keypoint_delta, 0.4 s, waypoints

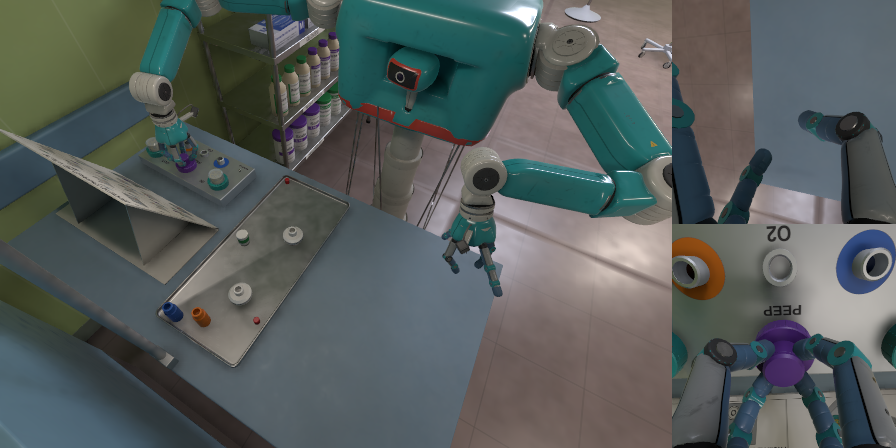R -421 650 704, 0 100 -1, 21 -1 -98, 25, tips 0 -19 122, 19 0 122, 0 19 122, -19 0 122. L 297 585 328, 12 92 -37, -97 4 -24, 36, tips 0 25 124, 96 0 108, 0 -24 123, -96 0 108. Base. Camera 1578, 3 81 59, 100 -3 0

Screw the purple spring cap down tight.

R501499501528500480472501520t500521487i470500480m500472482r529500481 L501500502494499496503500498i499500500m500499500r500500500 B501500500
